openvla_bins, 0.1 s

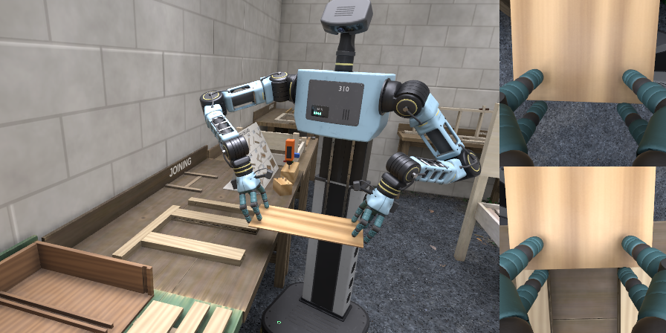R 26 147 1068, 32 93 19, -29 28 -91, 75, tips 19 -46 131, 19 46 131, -19 46 132, -19 -46 132. L 335 187 985, -40 83 37, 28 -28 92, 76, tips 19 46 131, 19 -46 131, -19 -47 131, -19 46 130. Base. Camera 1376, 4 -95 -31

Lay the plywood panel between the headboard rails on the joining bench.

128 128 128 128 128 128 171 128 128 128 128 128 128 128 128 128 128 128 128 128 128 128 127 127 129 173 128 128 128 128 128 128 128 128 128 128 128 128 128 128 128
